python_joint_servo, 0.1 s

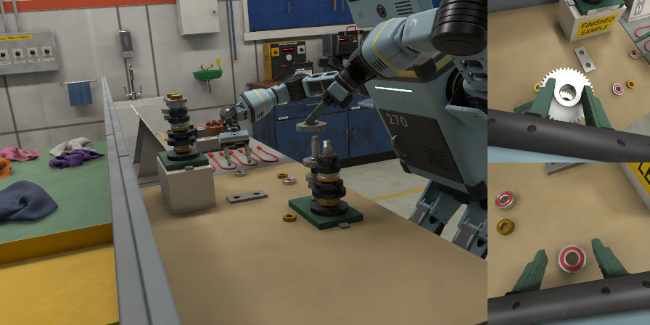R joints 108 67 -98 67 -40 74 -98, 532 -430 57, 7 70 -71, 100 -10 0, 66. L joints 152 33 -104 134 -112 58 79, 446 24 268, 59 -40 -70, -56 -83 0, 39. Torso joints 392. Base. Camera 969 1089 475, -28 -92 -26, -95 31 -8
right.servo_j([1.889, 1.166, -1.703, 1.170, -0.701, 1.294, -1.718])
right.gripper.move(0.066)
left.servo_j([2.647, 0.579, -1.815, 2.331, -1.950, 1.013, 1.376])
left.gripper.move(0.039)
torso.move(0.392)
base.move(0.000, 0.000, 0.000)

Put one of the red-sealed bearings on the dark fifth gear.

left.servo_j([2.642, 0.577, -1.811, 2.377, -1.979, 1.057, 1.453])
left.gripper.move(0.027)
